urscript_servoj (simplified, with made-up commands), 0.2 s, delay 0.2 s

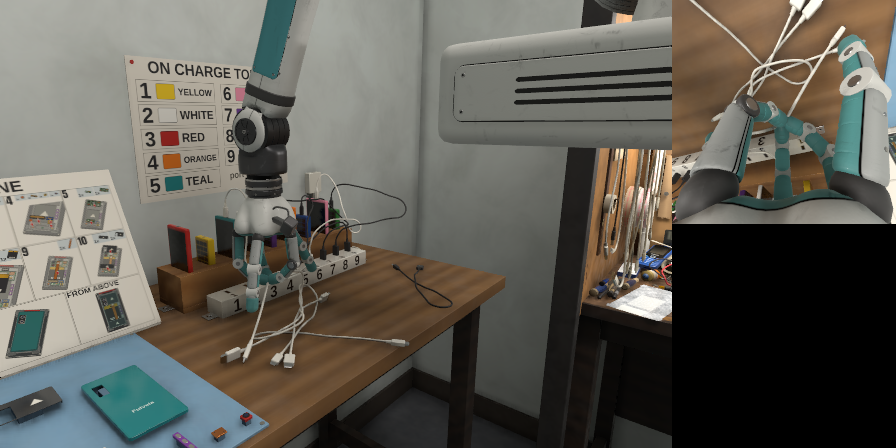R joints -12 53 107 0 21 -5, 536 103 84, 0 0 -100, 96 29 0, 0, tips 0 -7 134, 89 -29 145, 5 4 135, -6 3 134, -96 -31 142. Torso joints 851. Base. Camera -31 560 354, 65 -72 -23, -74 -67 -1
servoj([-0.2121, 0.9184, 1.8591, -0.0040, 0.3623, -0.0821])
rq_move(255)
set_thumb([0.000, -0.007, 0.134])
set_index([0.089, -0.029, 0.145])
set_middle([0.005, 0.004, 0.135])
set_ring([-0.006, 0.003, 0.134])
set_little([-0.096, -0.031, 0.142])
set_torso([0.851])
set_base([0.000, 0.000, 0.0000])

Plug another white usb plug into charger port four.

rq_move(244)
set_thumb([0.000, 0.011, 0.116])
set_middle([-0.008, -0.010, 0.119])
set_ring([0.007, -0.010, 0.119])
set_little([-0.096, -0.031, 0.143])
set_base([0.000, 0.000, 0.0002])
